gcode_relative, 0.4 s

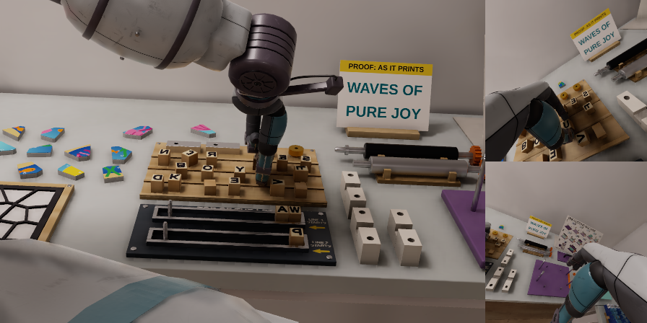R 774 -385 313, 0 0 -100, 100 0 0, 119, tips 21 -14 152, 30 130 154, 6 130 155. L 902 24 34, 0 0 -100, -91 -42 0, 8, tips 21 -38 153, 23 -79 155, 8 -54 93. Camera 26 -273 502, 84 32 -45, 37 -93 5

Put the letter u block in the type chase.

T1 G91 G1 X0.1 Y0.1 Z0.0
T2 G91 G1 X-0.1 Y0.1 Z0.6 A0.0 B0.0 C0.0 S0.0
T2 M100 (thumb) 1.1 -8.3 -2.4
T2 M100 (index) 1.5 8.7 -2.3
T2 M100 (middle) 1.1 1.1 -4.0
